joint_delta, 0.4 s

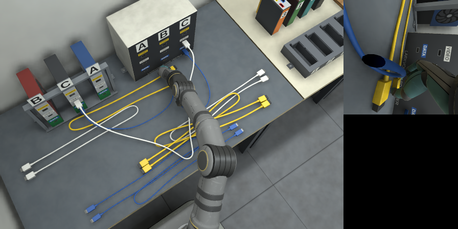R joints 52 49 33 78 -10 5 -79, 640 -295 12, 38 -61 -70, 85 52 1, 13, tips 13 22 104, 13 58 104, 5 37 61. Torso joints 443. Base. Camera 93 60 1127, 32 -21 -92, -55 -83 0

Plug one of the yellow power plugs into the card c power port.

R221424145535628481714487t501511498i501489498m500500496 B500500500
